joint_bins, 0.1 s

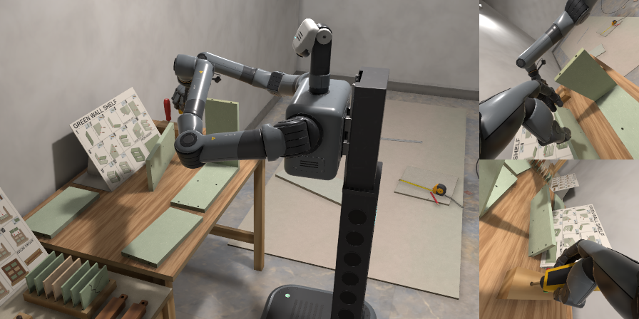R joints 46 56 -19 62 84 -73 -66, 697 -435 177, 24 -13 -96, 50 87 0, 36, tips 5 19 122, 25 67 124, 6 76 124, -14 67 121. L joints 74 31 -46 104 76 -76 -12, 539 -114 329, 26 1 -97, -3 100 0, 44, tips 16 -17 124, 26 -77 124, 6 -77 124, -15 -77 121. Torso joints 619. Base. Camera -170 1546 1092, 26 -84 -48, -96 -29 -1

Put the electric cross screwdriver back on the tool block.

127 127 128 128 128 129 127 55 128 128 128 128 128 128 128 128 128 128 128 128 128 128 128 128 128 128 128 117 128 128 128 128 128 128 128 128 128 128 128 128 128 128 128 128
